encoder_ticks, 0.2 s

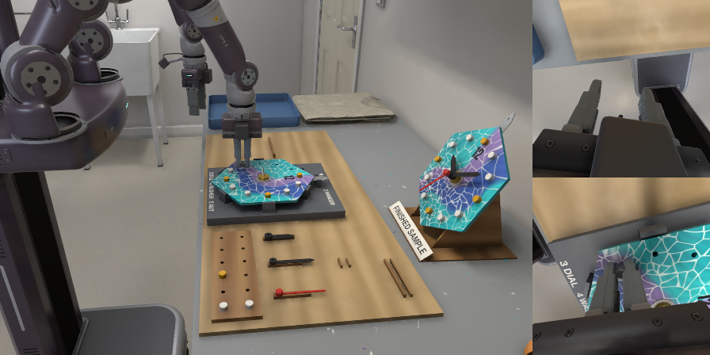R joints -26 35 31 84 1 30 118, 430 -3 67, 0 1 -100, 100 -5 0, 12. L joints 14 5 36 121 -1 18 -30, 313 252 130, 0 0 -100, -29 -96 0, 51. Torso joints 722. Base. Camera 379 -992 530, 10 88 -46, 99 -11 0
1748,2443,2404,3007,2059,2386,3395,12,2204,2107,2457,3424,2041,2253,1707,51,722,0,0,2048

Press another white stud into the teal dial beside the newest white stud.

1748,2444,2404,3007,2059,2386,3394,0,2203,2106,2455,3424,2041,2255,1707,51,721,0,0,2048
